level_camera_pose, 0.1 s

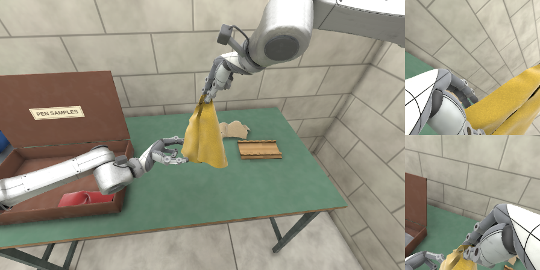R 16 254 415, -42 91 -6, -13 0 99, 0, tips 18 45 135, 26 58 137, 9 54 137, -11 47 60. L -59 455 396, 100 9 -2, -2 0 -100, 46, tips 14 -21 134, 26 -83 136, 7 -83 135, -11 -43 71. Base. Camera 1509, 0 69 73, 100 0 0
R504564354458591494487500599000t500500500i500500500m500500500r500500500 L485614349600509498498500400046t500500500i500500500m500500500r500500500 B500500500

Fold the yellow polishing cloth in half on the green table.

Rt503526489i496485494m497486492 L486613349600509498498500400038t501497500i500506500m500505500
